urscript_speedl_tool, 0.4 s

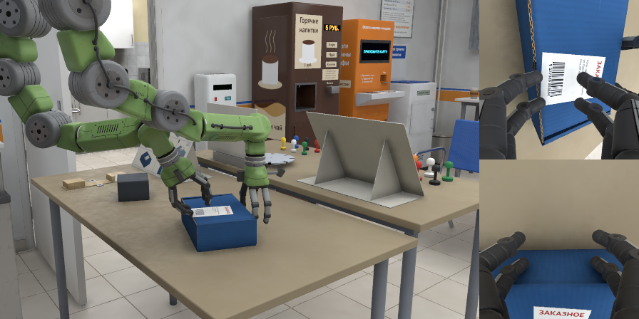R 43 454 1308, 0 100 0, 29 0 -96, 79, tips 18 -48 147, 18 47 147, -18 49 146, -18 -49 146. L -122 408 1261, 42 88 22, 86 -47 20, 40, tips 18 28 147, 18 -27 146, -18 -25 146, -18 28 147. Base. Camera 510, 0 22 98, 100 0 0

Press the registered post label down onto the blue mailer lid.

speedl(in_tool([-0.001, 0.000, -0.001, 0.00, 0.00, 0.00]), a=5) # right
rq_move(94) # right
set_thumb([0.000, 0.000, 0.000]) # right
set_index([0.000, 0.000, 0.000]) # right
set_middle([0.000, 0.000, 0.000]) # right
set_ring([0.000, 0.002, 0.004]) # right
speedl(in_tool([-0.001, -0.003, 0.022, 0.00, 0.00, 0.00]), a=5) # left
rq_move(175) # left
set_thumb([0.000, 0.000, 0.000]) # left
set_index([0.000, 0.000, 0.000]) # left
set_middle([0.000, -0.007, 0.000]) # left
set_ring([0.000, 0.000, 0.000]) # left
set_base([0.000, 0.000, 0.000])
